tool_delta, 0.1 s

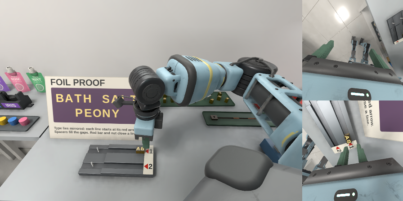R -13 376 276, -1 100 0, 12 1 99, 26. L -316 142 -36, 0 100 -1, 76 0 65, 110. Base. Head -40 38. Camera 1248, 0 61 79, 100 0 0

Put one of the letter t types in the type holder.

R459539492501500523500 L500501500 B500500500 E501500
